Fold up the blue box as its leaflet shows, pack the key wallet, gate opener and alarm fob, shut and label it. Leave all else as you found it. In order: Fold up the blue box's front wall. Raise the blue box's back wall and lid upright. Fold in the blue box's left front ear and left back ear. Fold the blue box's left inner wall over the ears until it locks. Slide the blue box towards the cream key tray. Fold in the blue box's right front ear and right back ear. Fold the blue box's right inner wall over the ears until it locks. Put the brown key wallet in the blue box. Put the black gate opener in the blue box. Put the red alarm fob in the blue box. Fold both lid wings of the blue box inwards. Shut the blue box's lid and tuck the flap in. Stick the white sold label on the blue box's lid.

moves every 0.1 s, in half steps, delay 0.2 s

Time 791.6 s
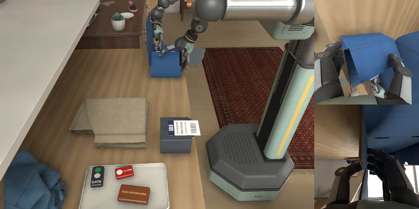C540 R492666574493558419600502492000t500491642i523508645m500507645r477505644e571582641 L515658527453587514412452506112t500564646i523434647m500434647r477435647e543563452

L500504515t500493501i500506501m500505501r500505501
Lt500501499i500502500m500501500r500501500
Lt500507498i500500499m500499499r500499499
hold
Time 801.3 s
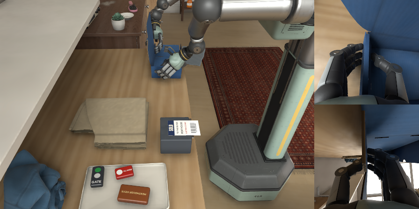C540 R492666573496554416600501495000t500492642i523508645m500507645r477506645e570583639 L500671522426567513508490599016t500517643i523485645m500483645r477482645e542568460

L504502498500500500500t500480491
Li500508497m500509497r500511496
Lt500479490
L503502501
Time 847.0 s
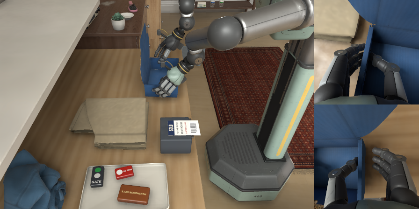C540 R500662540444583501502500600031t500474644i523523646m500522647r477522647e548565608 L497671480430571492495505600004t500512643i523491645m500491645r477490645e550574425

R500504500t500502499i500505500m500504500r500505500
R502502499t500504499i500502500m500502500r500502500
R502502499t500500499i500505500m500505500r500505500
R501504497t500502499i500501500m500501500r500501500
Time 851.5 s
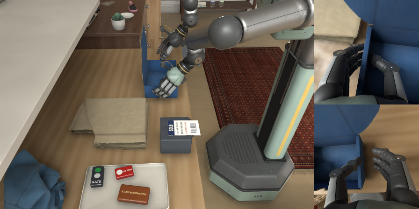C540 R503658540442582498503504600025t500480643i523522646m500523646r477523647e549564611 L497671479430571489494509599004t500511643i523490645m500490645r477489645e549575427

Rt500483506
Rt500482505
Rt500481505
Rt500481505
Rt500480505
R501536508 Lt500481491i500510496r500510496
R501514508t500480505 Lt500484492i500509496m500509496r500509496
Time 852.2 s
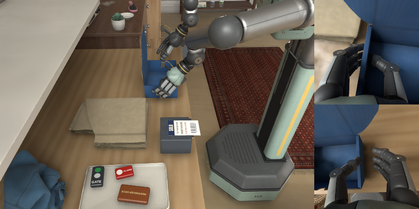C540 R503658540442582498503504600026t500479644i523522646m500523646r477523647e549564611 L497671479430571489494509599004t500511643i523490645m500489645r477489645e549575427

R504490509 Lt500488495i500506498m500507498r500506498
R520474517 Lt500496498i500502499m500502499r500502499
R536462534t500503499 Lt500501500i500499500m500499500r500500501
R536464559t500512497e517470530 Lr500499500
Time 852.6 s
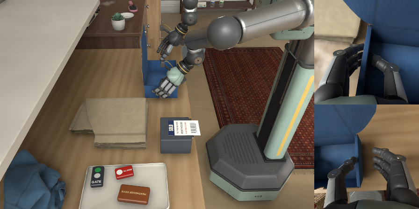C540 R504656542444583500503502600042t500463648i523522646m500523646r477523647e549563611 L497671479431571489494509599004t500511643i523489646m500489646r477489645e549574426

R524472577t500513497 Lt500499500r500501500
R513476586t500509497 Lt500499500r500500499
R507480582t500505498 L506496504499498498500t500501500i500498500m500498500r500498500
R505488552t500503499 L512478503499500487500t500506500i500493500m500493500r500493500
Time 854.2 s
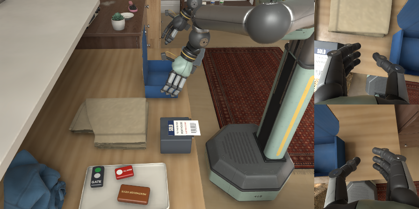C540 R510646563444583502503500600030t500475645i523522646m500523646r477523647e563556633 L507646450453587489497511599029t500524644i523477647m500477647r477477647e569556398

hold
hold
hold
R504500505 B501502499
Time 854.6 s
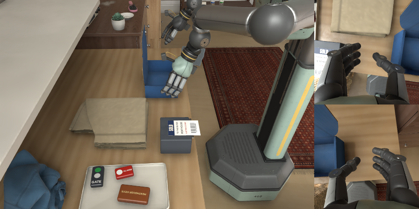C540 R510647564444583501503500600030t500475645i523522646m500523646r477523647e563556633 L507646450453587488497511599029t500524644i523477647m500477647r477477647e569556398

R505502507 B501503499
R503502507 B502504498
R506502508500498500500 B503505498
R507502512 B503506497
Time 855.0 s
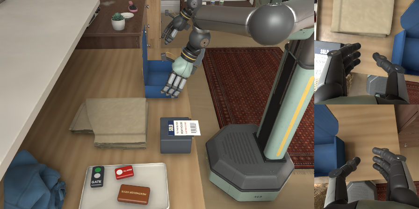C540 R510647563444583502503500600030t500475645i523522646m500523646r477523647e563556633 L506646449453587488497511599029t500524644i523477647m500477647r477477647e569556397

R507502512 B503507497
R509502511 B504508497
R508500514500498500500 B504509497
R508502514 L503500503 B505510496
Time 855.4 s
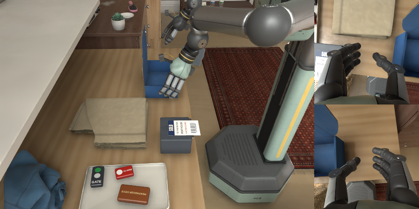C540 R510646564444583502504500600030t500475645i523522646m500523646r477523647e565557633 L504646448453587489498511599029t500524644i523477647m500477647r477477647e566557395

R509502516500498500500 B505511495
R510502518 B506512495
R512502519500498500500 B506512495
R512502519 B506513495
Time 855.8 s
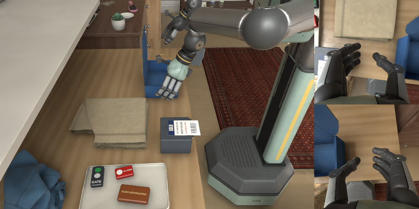C540 R510647563444583502503500600030t500475645i523522646m500523646r477523647e567557632 L501646445452587490499511599029t500524644i523477647m500477647r477477647e562556391

R510502519500498500500 B506513494
R512502519501496502500 B507514494
R513502521 B507515494
R511502521500498500500 B507515494
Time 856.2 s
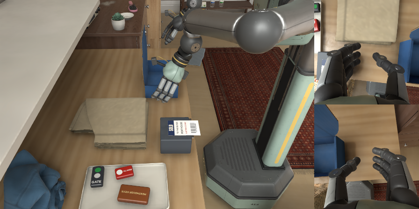C540 R510646563444583502503500600030t500475645i523522646m500523646r477523647e571558632 L497646441452587490501511599029t500524644i523477647m500477647r477477647e557556386

R511502521 B507515494
R513502521500498500500 B507515494
R514502522500496500500 B507515493
R514502522 B507515493
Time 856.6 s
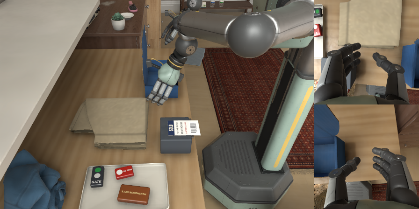C540 R510646563444583502504500600030t500475645i523522646m500523646r477523647e575559631 L493646438452587491502511599029t500524644i523477647m500477647r477477647e553556383

R512502523498498501500 B507515494
R511502521500498500500 B507514494
R512502519500498500500 B507514494
R512502519500496500500 B507514494
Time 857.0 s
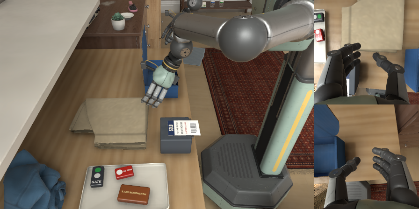C540 R510646563444583502504500600030t500475645i523522646m500523646r477523647e582561630 L487646434452587492505511599029t500524644i523477647m500477647r477477647e545557377

R513504521 B507514494
R512502519 B506513495
R510502519498498501500 B506513495
R510502519 B505512495
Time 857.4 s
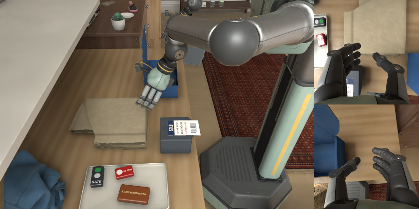C540 R510646563444583502503500600030t500475645i523522646m500523646r477523647e586562628 L483646431452587493506511599029t500524644i523477647m500477647r477477647e541557374

R512504517500498500500 B505511495
R508502514 B505509497
R503502512 B505508497
R499502507501498497500 B504507498
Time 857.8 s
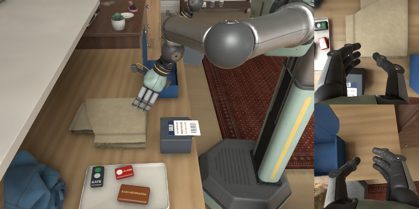C540 R511646563443582502504501600030t500475645i523522646m500523646r477523647e591564625 L481646429451587494508512599029t500524644i523477647m500477647r477477647e536557370

R501502506 B504506497
R502500506500498500500 B504506497
R504500505 B503507497
R504500505 B502506497
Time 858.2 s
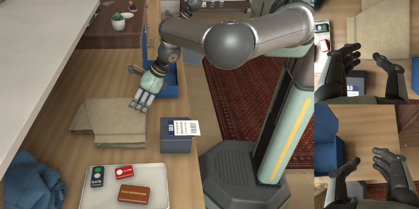C540 R510647563444583502503500600030t500475645i523522646m500523646r477523647e590564623 L477647427452587494509511599029t500524644i523477647m500477647r477477647e533558366

B501505498
R504498500
R503498503
hold
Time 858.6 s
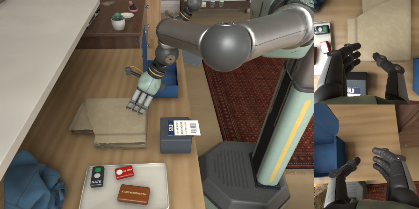C540 R510647563444583502503500600030t500475645i523522646m500523646r477523647e591564621 L476647426452587494509511599029t500524644i523477647m500477647r477477647e532558365

hold
hold
hold
R501496497499516498500 L501500487503484497500t500501500i500499500m500499500r500499500
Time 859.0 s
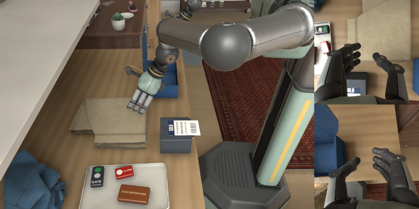C540 R510647563444583502503500600030t500475645i523522646m500523646r477523647e592564621 L476647426452587494509511599029t500524644i523477647m500477647r477477647e532558365

R501496497499532494500 L501500476504468494500t500502500i500498500m500498500r500498500
R498496496499536492500 L501500471506464493500e490480517
R498496496499536492500i500501500m500501500r500501500 L500500470506464493500t500502500i500498500m500498500e492474517
R501496497499536494500 L500498470506464493500r500499500e492480517
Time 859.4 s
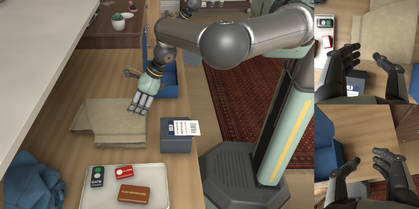C540 R510647563448585509518501598030t500475645i523522646m500523646r477523647e585562619 L476647423456589489494509599031t500525645i523476647m500476647r477476647e531557366

R501496497499536494500e426464453 L500498470505464491500t500502500i500498500m500498500r500498500e494476516
R500496496499538492500e427450446 L501498471505462491500e494482516
R499496498499538492500e436444442 L499498472506462493500t500502500r500498500e494492511
R501496497499538492500e445444443 L500500470506464493500i500499500m500499500e496486510
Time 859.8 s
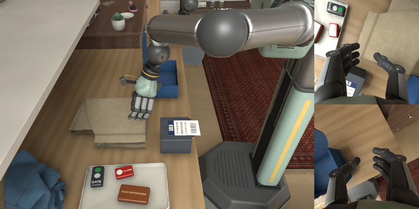C540 R510646563458588523548500588031t500475645i523523646m500524646r477524647e565553608 L476647416466592481464506593036t500527645i523474647m500474647r477474647e530551369

R501496497499536492500t500499500i500501500e454454448 L500498470506464493500t500502500i500498500m500498500r500498500e496484510
R501496497497536493500e460462447 L501498471506464493500
R500498500497536493500e469472457 L501500471506464493500t500502500
R500496500497536493500e473482462 L498500470507464495500i500499500m500499500r500499500
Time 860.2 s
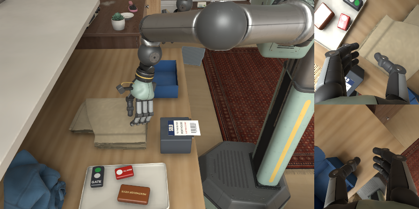C540 R510646563469590531567498574031t500475645i523524646m500524646r477524647e557544599 L476647410476594478442504582038t500529645i523473647m500473647r477473647e529549370

R500498500497538493500e475480463 L498500470507462495500t500502500i500498500m500499500r500499500
R500498500496536495500e481482467 L500500470507464497500m500498500r500498500
R500496500496536495500t500499500m500501500r500501500 L500498470507464497500
R502496499495536493500e486498482 L503498471507464497500t500502500i500499500m500498500e501492502
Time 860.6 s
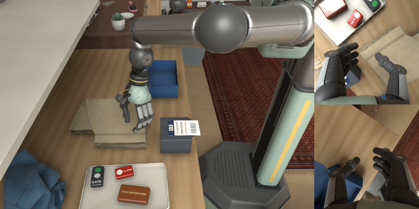C540 R510646563484592536585495552032t500474645i523524647m500524646r477524647e551539591 L475648403486596477422503562041t500530645i523471647m500471647r477471647e530550370

R500498500493536494500e488488477 L501498471507462497500i500498500r500499500e501486502
R499498503494536496500 L500498470508464499500m500498500r500498500
R501496502494536496500 L500500470508464499500
R502498499494536496500 L501500471508464499500t500502501i500498500m500498500r500498500
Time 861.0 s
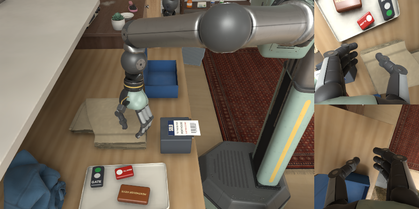C540 R509646563497594534596493527033t500474645i523524647m500524646r477524647e549536586 L475648397494598480408502538045t500532645i523470647m500470647r477470647e531549368

R501498502494536496500i500501500m500501500r500501500 L501498471509462501500
R501498502494536496500 L500498470509462501500t500502500i500498500m500498500r500498500
R501498502492536497500 L503498471509464501500m500499500r500499500
R501498502493536499500 L503500471507464501500t500502500i500498500m500498500r500498500
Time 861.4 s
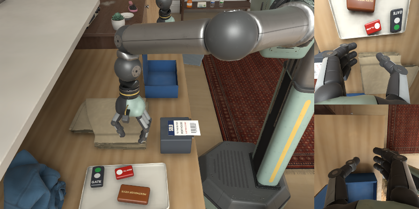C540 R509645563509595530600490500034t500474645i523524647m500525646r477525647e548538586 L475648390499599486401501511048t500534645i523468647m500468647r477468647e534551364

R502496504493536499500e502504506 L503500471507464501500i500499500m500499500
R502496504493536499500 L501498471508464503500t500502500i500498500m500498500r500498500
R501498502493536499500t500499500i500501500e503494501 L500498470508464503500i500499500
R501498502491536499500 L503500471508464503500t500502500i500498500m500498500r500498500
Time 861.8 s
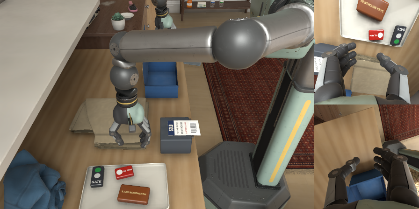C540 R509645563518596519595488470034t500474645i523525647m500525646r477525647e549540588 L475649382501600493402500480051t500535645i523466647m500466647r477466647e538554359

R502496504492536501500 L503500471509464505500
R502498504492534501500 L501498471509464505500t500502500i500498500m500498500r500498500
R502498504494534501500 L501498471506464504500
R502498504494536501500 L503500471507462506500t500502500i500498500m500498500r500498500
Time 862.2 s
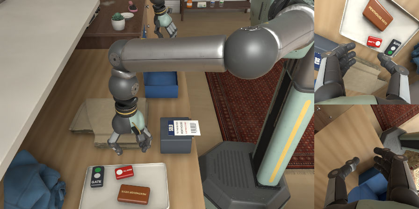C540 R509644563522597508583485446035t500473645i523526647m500525646r477525647e551540591 L475649376499600500411499454054t500537645i523465647m500465647r477465647e542556354

R503498503492536501500m500501500r500501500 L503500472505464507500
R503498503493536503500e518510523 L503498471505464507500t500503500i500498500m500498500r500498500
R503498503493536503500 L503498471505464507500t500502500e522502484
R503496503493536503500 L503498471505464507500t500503500i500498500m500498500r500498500
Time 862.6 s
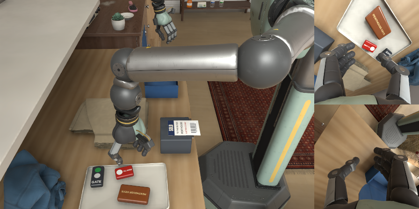C540 R509644563522598497565483426036t500473645i523526647m500526647r477526647e555543596 L474649369495600503428498430058t500538645i523463647m500463647r477463647e548559350

R503498503493536505500 L502498473503464507500t500501500
R503498503493536505500 L503500472504464509500t500502500i500498500m500498500r500498500
R503498503493536505500t500499500i500501500 L503500472504464509500
R503498503493536505500 L503498471503462507500t500502500i500498500m500498500r500498500
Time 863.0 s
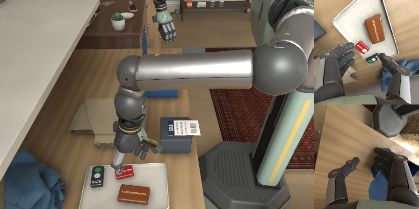C540 R509644563516598486543480412036t500473645i523526647m500526647r477526647e561546603 L474649363488599504450497413061t500540645i523462647m500461647r477461647e554560346

R503498503493536505500 L503500471503464507500
R503498503493536505500 L502510475503468507500t500502500i500498500m500498500r500498500
R503498501493536505500 L502522480503474507500
R503498503496536506500e530508520 L502548488502484504500
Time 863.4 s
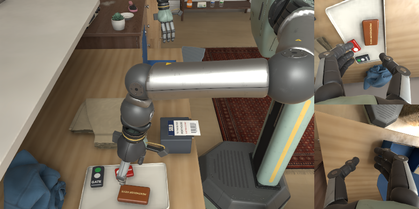C540 R509644563509597479521478405037t500472645i523527647m500526647r477526647e567549608 L474650357482598503473498404064t500541645i523460647m500460647r477460647e558562343

R505498502496534506500 L502566495501492502500
R503498501495520504500 L501544502
L503514501
R503498501500500500500
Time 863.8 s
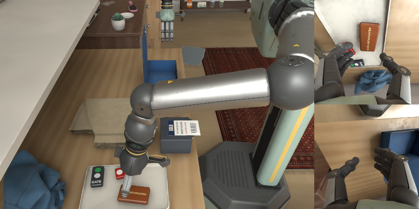C540 R509643563499597475497475403037t500472645i523527647m500526647r477526647e574552613 L474661354480598502484498401066t500542645i523459647m500459647r477459647e559565343

hold
hold
hold
R500498500 L503496501
